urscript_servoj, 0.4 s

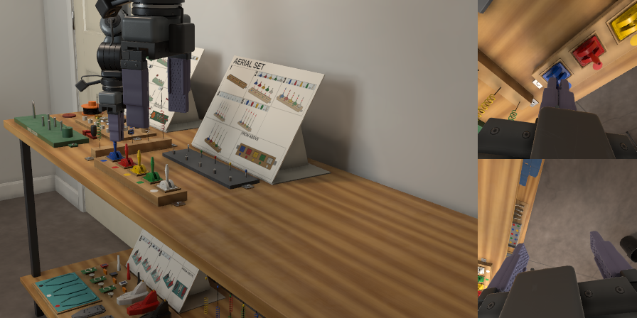R joints 16 0 -3 86 2 -101 1, 523 -226 1100, 0 0 -100, 0 -100 0, 94. L joints -28 59 -53 93 -5 -31 83, 31 379 867, 0 0 -100, 15 -99 0, 6. Torso joints 742. Base. Camera 928 -904 1268, -38 88 -29, 92 40 2
servoj([0.2769, -0.0068, -0.0528, 1.4945, 0.0396, -1.7714, 0.0138]) # right
rq_move(0) # right
servoj([-0.4895, 1.0252, -0.9268, 1.6298, -0.0892, -0.5329, 1.4531]) # left
rq_move(240) # left
set_torso([0.742])
set_base([0.000, 0.000, 0.0000])

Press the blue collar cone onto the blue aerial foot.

servoj([0.2767, -0.0058, -0.0520, 1.4957, 0.0393, -1.7726, 0.0130]) # right
servoj([-0.4777, 0.9997, -0.9292, 1.5934, -0.0911, -0.5214, 1.4399]) # left
rq_move(255) # left
set_base([0.000, 0.000, -0.0001])
